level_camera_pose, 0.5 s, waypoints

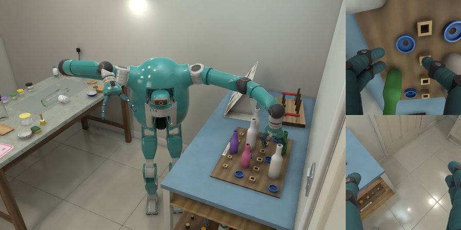R -258 688 1178, 31 65 -70, -91 0 -41, 126, tips 0 -75 146, 12 74 147, -12 74 147. L 499 933 1217, 8 99 9, -79 1 62, 55, tips 0 37 145, 12 -35 146, -12 -35 146. Base. Camera 1037, -1 51 86, 100 1 0
R436672545531565430409500459126t500500500i500500500m500500500 L625733554508599509421501562055t500500500i500500500m500500500 B500500500

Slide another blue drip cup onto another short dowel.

L625753557508599509425500566056
